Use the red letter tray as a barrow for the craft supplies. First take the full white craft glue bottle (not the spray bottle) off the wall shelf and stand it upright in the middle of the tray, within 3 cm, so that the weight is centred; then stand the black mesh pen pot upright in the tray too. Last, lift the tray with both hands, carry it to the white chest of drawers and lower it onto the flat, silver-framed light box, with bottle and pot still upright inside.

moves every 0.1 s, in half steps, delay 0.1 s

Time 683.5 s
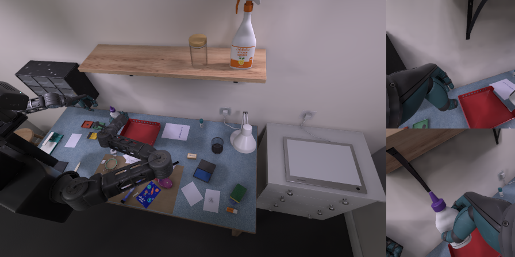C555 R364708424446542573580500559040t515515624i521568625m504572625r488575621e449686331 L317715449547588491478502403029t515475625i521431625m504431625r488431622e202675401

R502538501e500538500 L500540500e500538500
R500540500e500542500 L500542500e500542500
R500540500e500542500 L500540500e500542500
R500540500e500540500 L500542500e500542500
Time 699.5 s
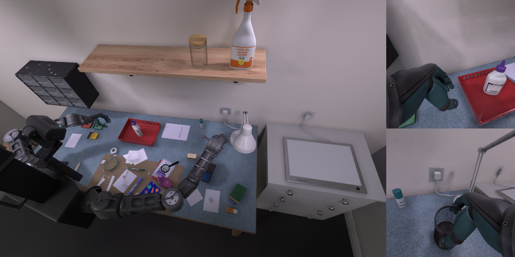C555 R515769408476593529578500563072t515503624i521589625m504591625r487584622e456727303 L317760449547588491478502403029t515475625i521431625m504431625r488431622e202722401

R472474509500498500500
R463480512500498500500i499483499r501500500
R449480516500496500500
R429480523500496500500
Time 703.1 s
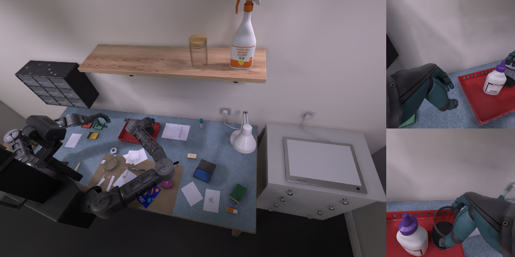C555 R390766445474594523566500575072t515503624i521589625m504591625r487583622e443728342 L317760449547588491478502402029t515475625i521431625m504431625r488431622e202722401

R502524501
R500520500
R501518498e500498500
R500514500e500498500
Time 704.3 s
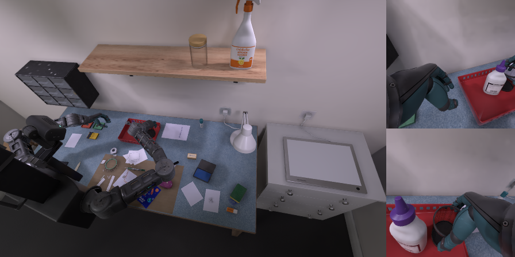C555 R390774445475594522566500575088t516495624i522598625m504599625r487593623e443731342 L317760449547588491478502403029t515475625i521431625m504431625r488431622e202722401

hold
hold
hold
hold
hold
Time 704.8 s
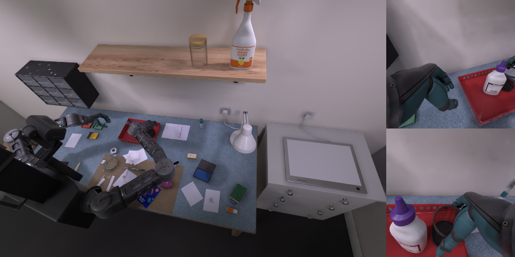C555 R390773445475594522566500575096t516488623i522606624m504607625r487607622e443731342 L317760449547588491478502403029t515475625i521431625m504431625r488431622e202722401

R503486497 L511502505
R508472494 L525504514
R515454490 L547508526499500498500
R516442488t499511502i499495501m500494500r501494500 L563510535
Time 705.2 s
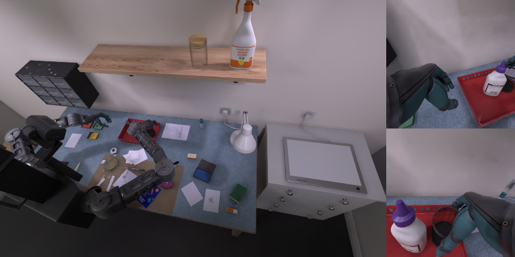C555 R391771444475594522566500575096t516487623i522606624m504607625r487607622e443730342 L320760451547588491478502403029t515475625i521431625m504431625r488431622e204722403

R514444487499496498500t500518502i499488501m500488500r501488500 L576512539
R509456490498492493500t500516501i500486501m500488500r500489500 L583514543501500498500
R502474492496484486500t500511500i500489500m500488500r500489500 L585516546
R494486492492476479500t500511500i500489500m500488500r500489500e498476506 L585518546
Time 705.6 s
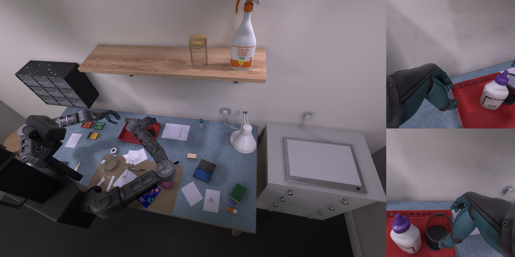C555 R394759441477595521564499577077t515503625i521594626m504596625r488596622e445725339 L335763459548587490478502403029t515475625i521431625m504431625r488431622e219724413

R485492487490470476500t500513500i500489500m500488500r500489500 L583520545501500498500e582506532
R480492482492470477500t500512500i500489500m500488500r500489500 L577522541
R480496477493476481500t500510500i500488500m500488500r500488500 L563520533501500498500
R478500477494484486500t500508500i500488500m500488500r500488500 L547520524
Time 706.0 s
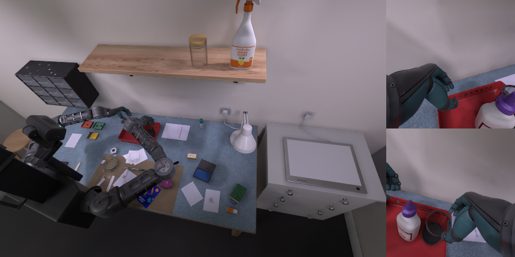C555 R392757438490599512547494588048t515517625i521580626m504581625r488583622e445721340 L353767469549587490477501403029t515475625i521431625m504431625r488431622e237726421

R468504468496484486500t500501500i500498500m500499500r500493500 L532518518501498498500
R457510456494480486500t500510498i500494499m500497500r500494500 L523520515
R449516447494480486500t500502499i500497499 L520522510499500498500
R447518447496484486500t501510498i500491499m500495499 L517520507
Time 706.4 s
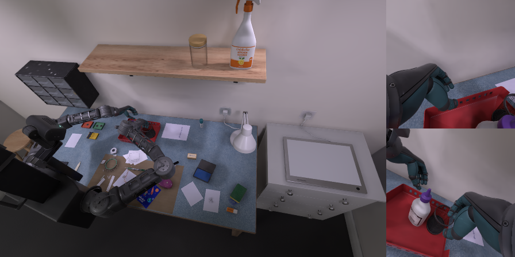C555 R386758432499600508535493593034t515523625i521572626m504573625r488572622e444720341 L361771473550586490478501403029t515475625i521431625m504431625r488431622e246729423

R459516457496488491500t500499500i500499500m500499500e493494508 L509512505
R473512471497492495500t500507498i500496499m500498499
R487506486t499495501i500504500m500499500
Ri500503501
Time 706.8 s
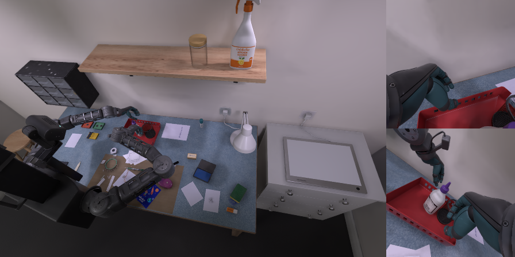C555 R377761421507600505524493597022t516530623i521565625m504569625r488569622e443719342 L364775475551586489477501403029t515475625i521431625m504431625r488431622e248730423

hold
hold
R499510502 L502506501
R498524499 L504512501
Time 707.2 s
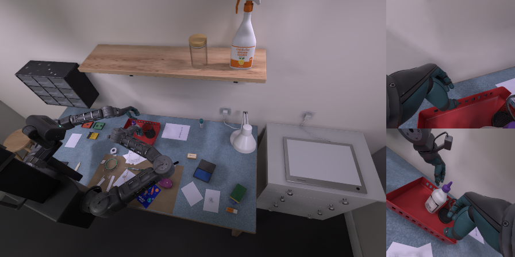C555 R376762421507600505524493597028t515526624i521568626m504569625r488569622e443719342 L364775475551586489477501403029t515475625i521431625m504431625r488431622e248730423

R498536499 L504518499
R500544500 L504522499
R500548500 L504526499
R500548500 L505526497e504508499
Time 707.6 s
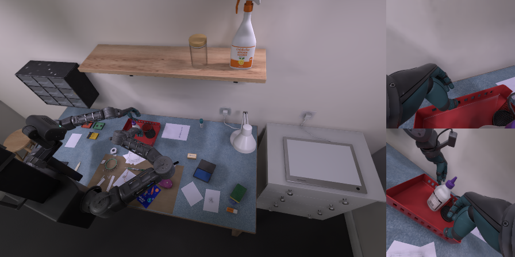C555 R376769421507600505524493597028t515525624i521568626m504568625r488569622e443723342 L365778475551586489477501403029t515475625i521431625m504431625r488431622e249732423

R500548500 L507524498e508504500
R500546500 L506522500
R501542498e501514498 L506522500
R501538498e503510497 L504522499
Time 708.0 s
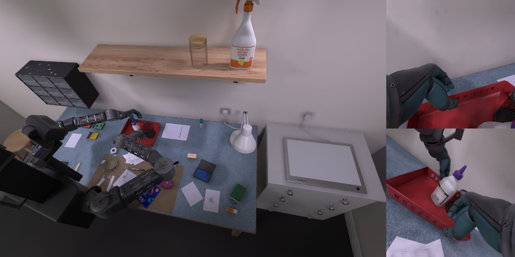C555 R376778421507600505524493597028t515525624i521568626m504568625r488569622e443728342 L366783474551586489477501403029t515475625i521431625m504431625r488431622e251734423

R500532500 L504516499
R500526500 L502512499
L502506499
R502504501
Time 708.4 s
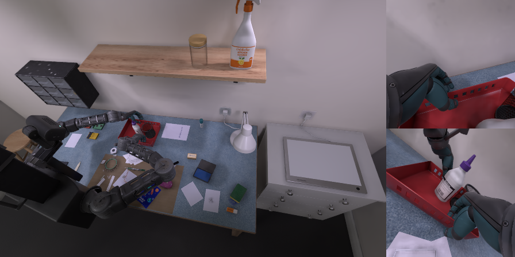C555 R376786421507600505523493597028t515525624i521568626m504568625r488569622e443730342 L367787474551586489477501403029t515475625i521431625m504431625r488431622e252736423

L500500500
Rt500504501i500494500m500496501r500494500 Lt500495500i500505500m500505500r500505500
hold
Rt500505500i500494500m500495500r500494500 Lt500495500i500506500m500505500r500505500
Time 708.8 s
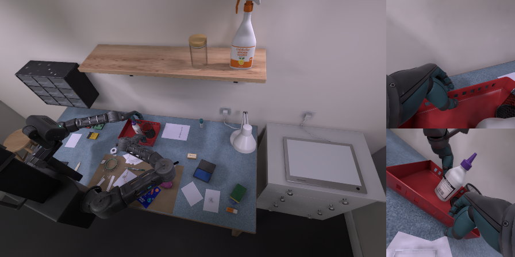C555 R376787421507600505524493597026t515526624i521567626m504568625r488567622e443731342 L367788474551586489477501403027t515474625i521432626m504432625r488432622e252736423

Rt500506500i500494500m500494500r500494500 Lt500495500i500506500m500505500r500505500
Rt500506500i500494500m500494500r500494500 Lt500496500i500506500m500505500r500505500
Rt500505500i500494500m500495500r500494499 Lt500495500i500506500m500505500r500505500
Rt500506500i500493500m500494500r500494499 Lt500495500i500506500m500505500r500505500
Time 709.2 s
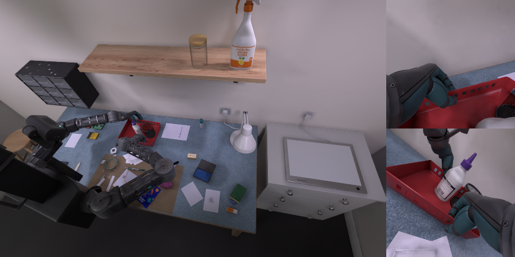C555 R376787421507600505524493597011t515533625i521559626m504560626r488559622e443730342 L367788474551586489477501403013t515468625i521440626m504439626r488439622e252736423

Rt500506500i500493500m500494500r500494500 Lt500495500i500506500m500505500r500505500
Rt500506500i500498499m500494500r500500501 Lt499500500i500506500m500506500r500505500
Rt500502499i500495498m500499499r500499500 Lm500506499r500505500
Rt502515494i499490496m500497497r500497498 Lt500489497i500505498m500501499r500506500
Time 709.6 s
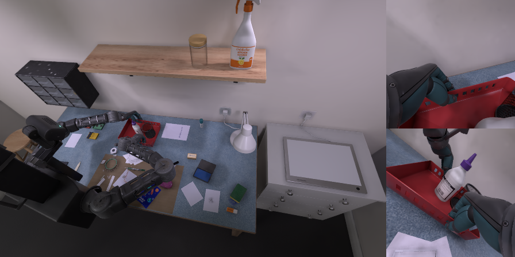C555 R376787421507600505524493597000t515538625i521553626m504554626r487554622e443730342 L367788474551586489477501403004t516465625i521447626m504446626r488445622e252736423

Rt503527487i499484493m500494496r500495498 Lt502477491i499510494m500503497
Rt505536481i498480490m500491496r501495498 Lt504466484i498515491m500505496
R499500498t504534482m500492496 Lt504465482i498518490m500506496r501506497
Ri494480490 Lm501506497r501507496
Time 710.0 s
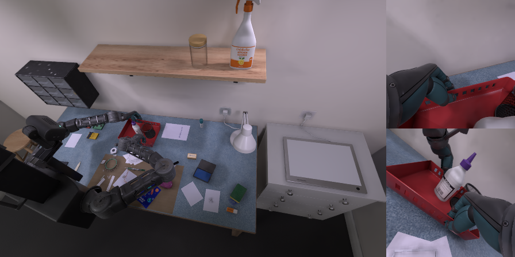C555 R376787421507600505524493597000t516540624i523552626m504552624r488552621e443730342 L367788474550586489477501403000t516462624i523450624m504449623r487449623e252736423

Lt503467484
Ri497478489
L499498504500498500500
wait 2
R500492500 L499490504
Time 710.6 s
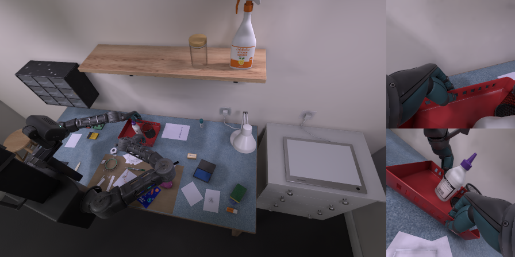C555 R376787421507600505523493597000t516540624i522552626m503552624r488552621e443731342 L367788474551586489477501403000t516462624i521450624m505449623r487450622e252736423

R500482500500500500500 L499480504
R502468501500498500500 L497468503500498500500
R503460503500496500500 L494458505500496500500
R503458505502492501500 L486454506501490498500
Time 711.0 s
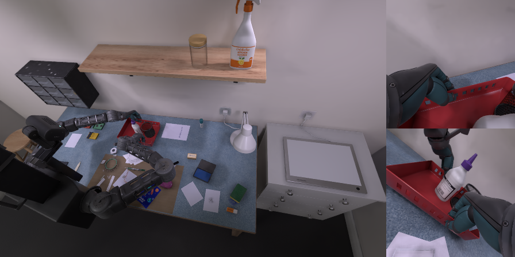C555 R376783421507600505522493597000t516540624i522552626m503553624r488552621e443729342 L367784473550586489478501402000t516462624i521450624m505449624r487450622e252735423

R500460506502488501500 L474456505501484498500e477476501
R500466508500482500500e508478488 L464464502500480500500e471476500
R500474513500476500500t503532483 L458470502500476500500e470486497
R502480515500476500500 L456476500500474500500
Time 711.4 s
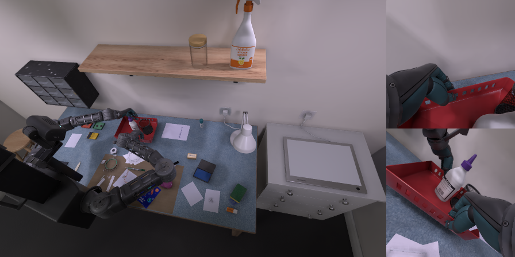C555 R376775422506600506511493599000t516540624i522552626m503553624r488552621e445726340 L361777474551586495490501401000t515462624i521450624m505449624r487450622e247731423

R502484515500476500500 L456482500500474500500r502508496
R502484515500476500500 L457480498500474500500
R501484517500476500500 L457480496500474500500
R501484519500476500500 L457482496500474500500
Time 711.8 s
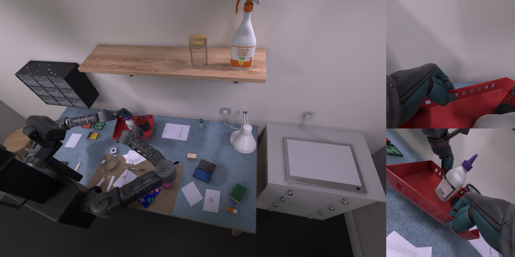C555 R376772425505600507492493599000t515540624i522552626m503553624r488552621e446724338 L351773473551586505508501400000t515462624i521450624m505449624r487450622e241730422

R498484520499474502500 L457482496500474500500
R498482520499476502500 L458484494500474500500
R498482520500476500500 L460484493500474500500
R496484522500476500500e498490508 L460484493500474500500
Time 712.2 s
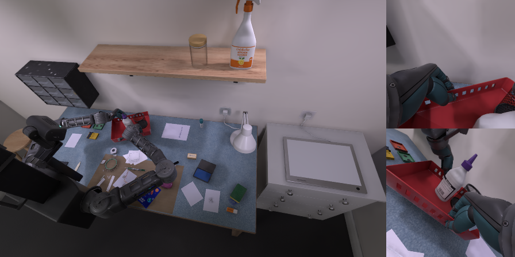C555 R376769429503600508474493596000t515540624i522552626m503553624r488552621e446723337 L342771471549586515527501404000t515462624i521450625m505449624r487450622e236729420

R496484522502476501500e495490509 L461482491500474500500
R496484522502476501500e495494511 L463484491498474499500
R496486522500478500500e494498513 L467486490498476499500
R497488518500482500500t502532483m502491495r501495497e494498513 L473488492500482500500
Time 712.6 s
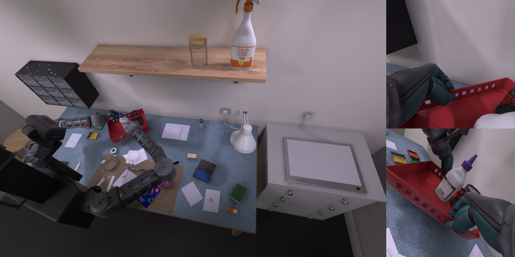C555 R374766434502600509456493590000t515540624i522552626m503553624r488552621e445722339 L334768469546586523545500410000t515462624i521450624m505449624r487450622e233728420

R498492514500486500500e495498511 L481490494500486500500
R500496508 L490494497
Rm500492496r500496498
L499496502
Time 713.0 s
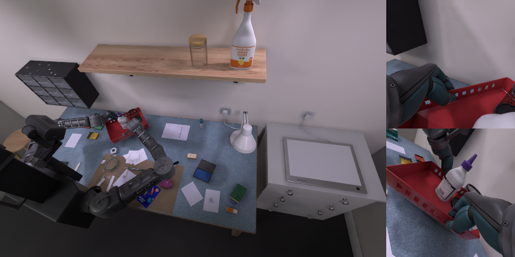C555 R374765436501600509449493586000t515540624i522552626m505552624r488552621e444722341 L330766468544586527552500414000t515462624i521450624m505449624r487450622e232727419

hold
hold
Le502526499
L500498500e503548497
Le508558494
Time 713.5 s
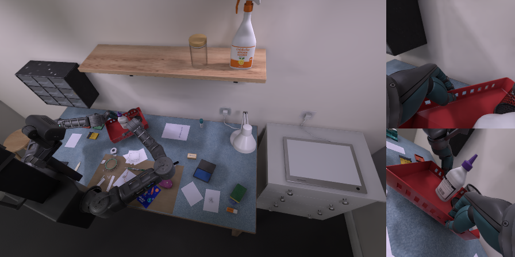C555 R374765436501600509449493586000t515540624i522552626m503553624r487552621e444722341 L330766468544586527551501414000t515462624i521450624m505449624r487450622e233729419

R500496500 L502496501e509558492
Le514562489
Lt504468484i498518491r502509495e516564488
Le517560486
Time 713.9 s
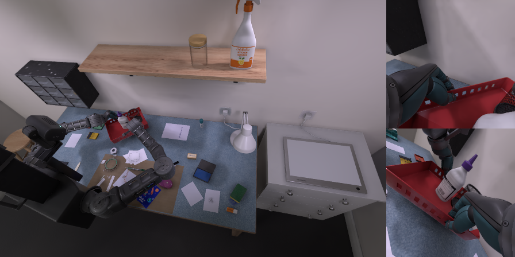C555 R374765436501600509449493586000t515540624i522552626m503552624r487552621e444722341 L330766468544586527552500414000t515462624i521450624m505449624r487450622e234742417

Le522560483
L501496502e527562481
Le529562479
Le531558478
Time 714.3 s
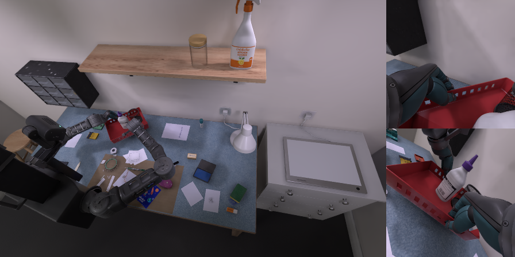C555 R374765436501600509449493586000t515540624i522552626m503552624r487552621e444722341 L330766468544586527552500414000t515462624i521450625m505449624r487450622e239756414

hold
Le508514494
hold
hold
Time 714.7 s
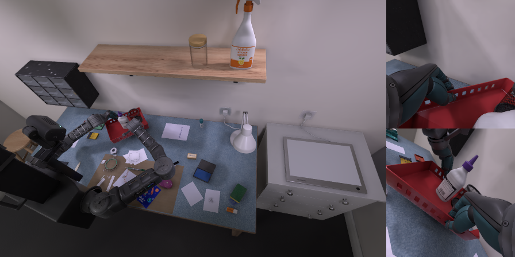C555 R374765436501600509449493586000t515540624i522552626m503552624r487552621e444722341 L330766468544586527552500414000t515462624i521450625m505449624r487450622e243764411

hold
B501499498
B501496494
B501493487
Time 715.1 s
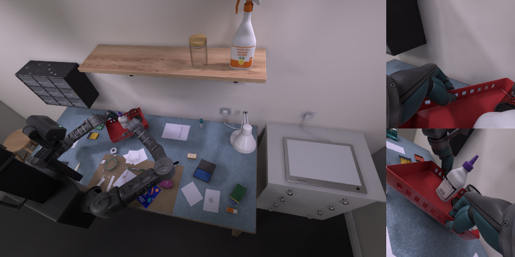C555 R374765436501600509450493586000t515540624i522552626m503552624r487552621e444722341 L331766468544586527551500414000t515462624i521450625m505449624r487450622e243764411

Rm501491495 L503498497500498500500 B502489479
L504498499 B503485471
B504481464
B505477458
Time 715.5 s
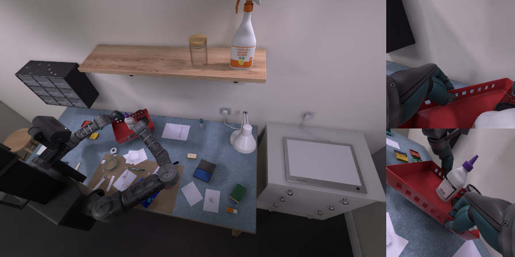C555 R386765431501600509455493589000t515540624i522552626m503552624r487552621e450722332 L344766466545586524547501412000t515462624i521450625m505449624r487450622e254764414

B507473452
B509470446
B512466440
B515463435
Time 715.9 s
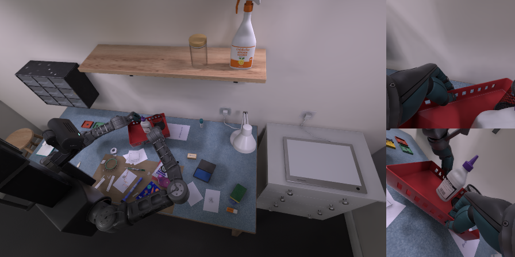C555 R418765416503600508470493595000t515540624i522552626m503552624r487552621e463722311 L383766457548586517531501405000t515462624i521450625m505449624r487450622e281764420

Lm500507496r503510495 B517460431
B521458427
B525457424
Lt503468484r501508495 B529456421
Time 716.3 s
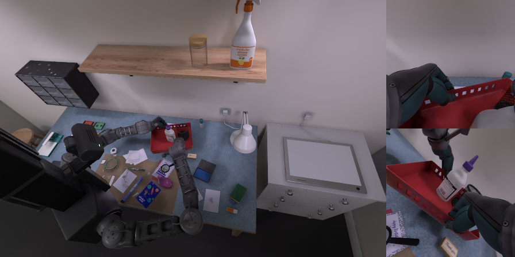C555 R459765390504600507491493599000t515540624i522552626m503552624r487552621e480722279 L433767438551586506510501401000t515462624i521450625m505449624r489450622e324764424

B533457419
B536458418
B539459417
B542461417
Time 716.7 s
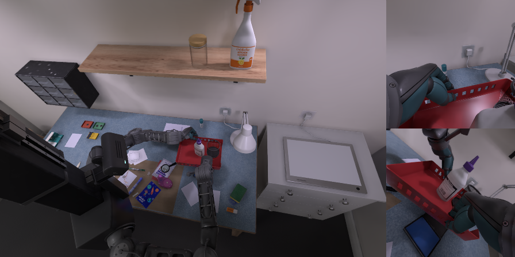C555 R501765357506600506516493599000t515540624i522552626m503552624r487552621e493722243 L488766409551586493486501401000t515462624i521450625m505449624r488450621e377764421

Rt502531484i497477489 Lt504468484r501507496 B543464417
B544468418
B545473420
B545477422
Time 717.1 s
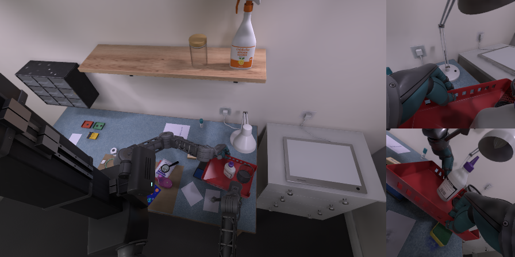C555 R535765318508600504540493591000t515540624i522552626m503552624r487552621e499722209 L536766372547586481461501408000t515462624i521450625m505449624r489449621e432764411

B544480425
B542483429
L498498499 B539487434
B536491438
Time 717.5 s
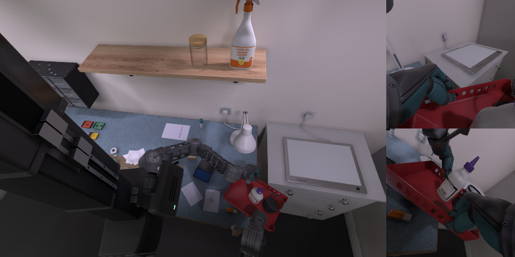C555 R555765287508600503557493582000t515540624i522552626m503552624r487552621e498722184 L567766340543586472444501417000t515462624i521450625m505449624r489449621e478764395

B532493443
B528495449
B525497456
B521498462
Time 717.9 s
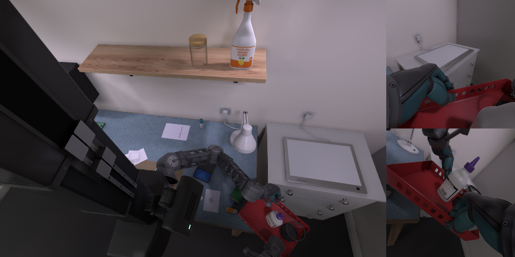C555 R568765257509600501572493569000t515540624i522552626m503552624r487552621e492722168 L589766306536586464429501430000t515462624i521450625m505449624r489450621e510764380

B517499468
Lr500506497 B513500475
B509500482
B505500490
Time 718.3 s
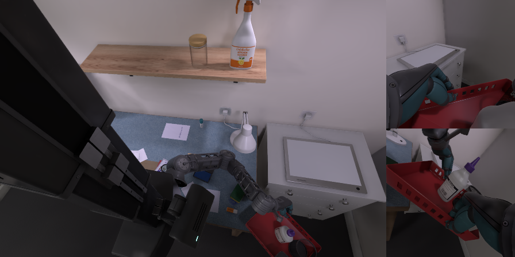C555 R571765244509600501577493563000t515540624i522552626m503552624r487552621e488722161 L597766292533586461423501436000t515462624i521450625m505449624r488449621e527764370

B503500498
Lr501507496 B506500508
B515501520
B525501532
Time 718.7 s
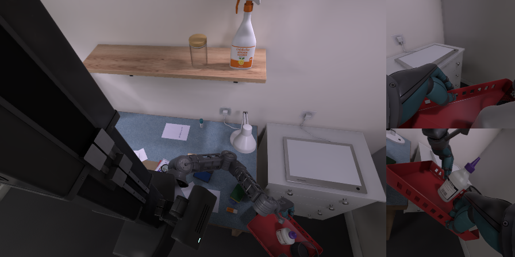C555 R573766244508600500577493563000t515540624i522552626m503552624r487552621e489722160 L598767291533586461423500436000t515462624i521450625m505449623r487450621e529764368

B534500544
B542499554
B550497562
B555494569
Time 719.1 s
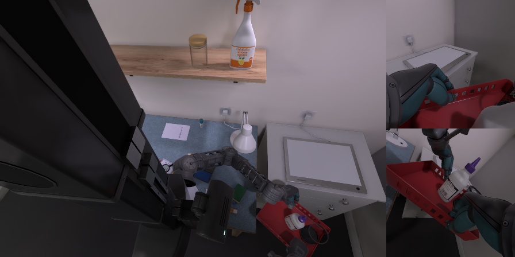C555 R594765260508600502568493573000t515540624i522552626m503552624r487552621e518722164 L612766311539586466433500426000t515462624i521450625m505449623r487450621e532764376

B558491573
B560488576
Rt501531484i497477488m502490495 B559485576
B556481575
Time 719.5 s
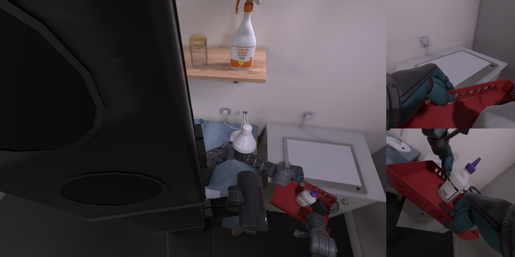C555 R618765282508600503552493585000t515540624i522552626m503552624r487552621e567722176 L626766336544586474449500414000t515462624i521450625m505449623r487450621e534764386

Rm501491495 B552479571
Rm499494497 B547479565
B539479556
Rm500493496 B531481547
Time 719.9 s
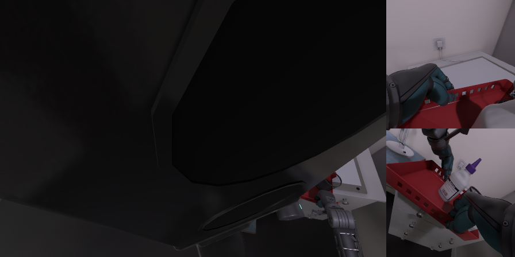C555 R640765310507600505531493595000t515540624i521552626m504552624r487552621e611722193 L635766363549586485471501404000t515462624i521450625m505449623r487450621e534764390

Rm501491495 B524485537
B516489525
B507494513
Rm500493496
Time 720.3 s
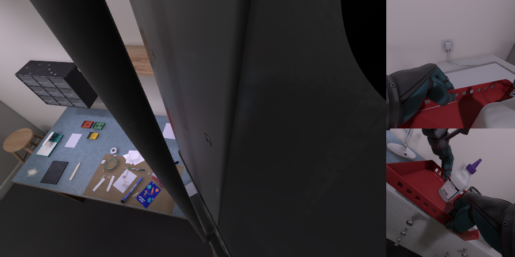C555 R646765321507600506521493598000t515540624i521552626m505552624r487552621e632722203 L636766374551586490480501402000t515462624i521450625m505449623r487450621e533764390

hold
hold
hold
hold
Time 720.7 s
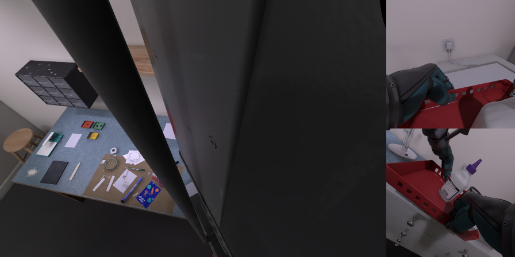C555 R645765321506600506521493598000t514540624i521552626m505552624r487552621e633722203 L635766374550586490481501402000t515462624i521450625m505449623r487450621e532764390

hold
R500498500
hold
hold
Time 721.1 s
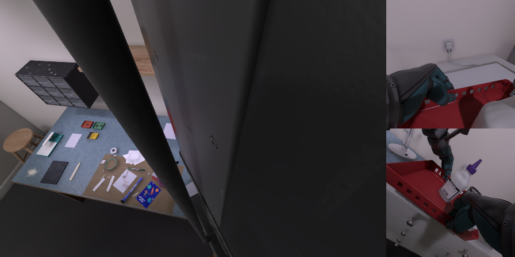C555 R645765321506600506521493598000t515540624i521552626m505552624r487552621e633722203 L635766374550586490481501402000t515462624i521450625m505449623r487450621e532764390

R502498501
R509498505 L508498507
R518498511 L518498511
R532498520 L530496519
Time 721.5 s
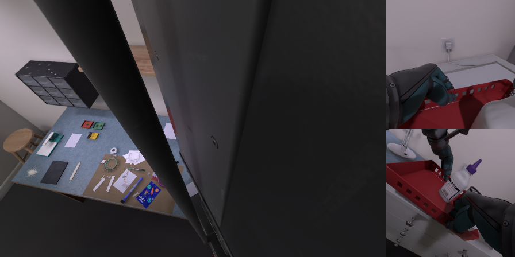C555 R647765321506600506521493598000t515540624i521552626m505552624r487552621e633722204 L636767374550586490481500402000t515462624i521450625m505449623r487450620e533764390

R542498527 L540496526500498500500
R553496534500498500500t503531484m500492496r501495498 L551498534
R562496539 L560496538
R567498542501498498500 L565496542501498498500m500507496r502506497e534478489
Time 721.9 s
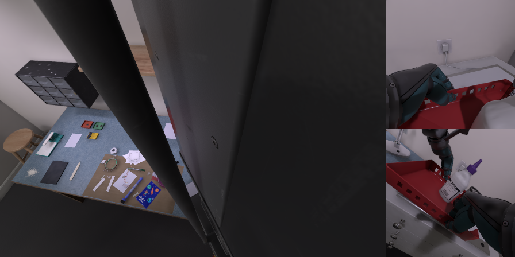C555 R656765328506600506520493598000t515540624i521552626m505552624r488552621e634723211 L645767380550586491481500402000t515462624i521450625m505449623r487450620e537762389

R569500543501498498500 L565496542501496498500e537476488
R567498542 L563496541e538476484
R563498539 L561496541r501505498e539476482
R556498535501498498500 L554496535501498498500e534476483
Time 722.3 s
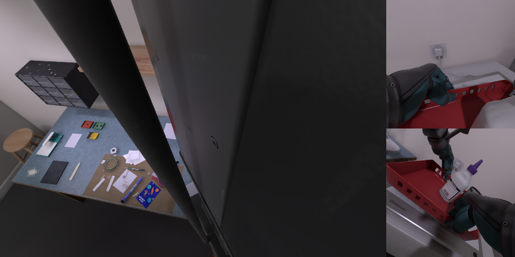C555 R671766337506600506519493598000t515540624i521552626m505552624r488552621e634725224 L659767389550586491482500402000t515462624i521450625m504449623r488450621e545757386

R548498529 L543496529
R536496521 L531496522
R523498513 L521498514500498500500
R512498508 L510496507
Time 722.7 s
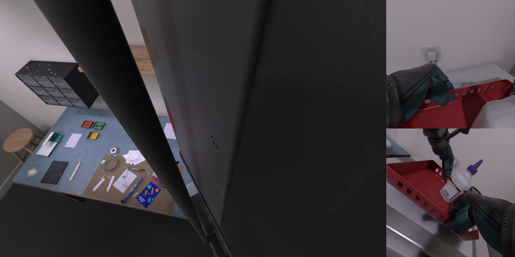C555 R680766343506600506518493598000t515540624i521552626m505552624r488552621e632725236 L668767395550586492483501401000t515462624i521450625m504449623r488449621e552753382

hold
hold
L500498500
R502498501 L500500500
R500506500501500496500 L500506500499498496500
